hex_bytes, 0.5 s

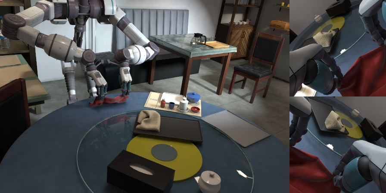R -214 704 1412, 0 100 1, 64 1 -77, 0, tips 22 52 151, 29 69 154, 6 67 153. L -72 708 1511, 0 100 -1, -45 1 90, 0, tips 22 -56 151, 31 -72 155, 6 -64 152. Base. Camera 794, 4 43 90, 100 -9 0

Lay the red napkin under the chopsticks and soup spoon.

81A6907677DC7EF814FEC8008008008008008008008008007F894E7657FC7ED7DBFFF800800800800800800800800800800800800
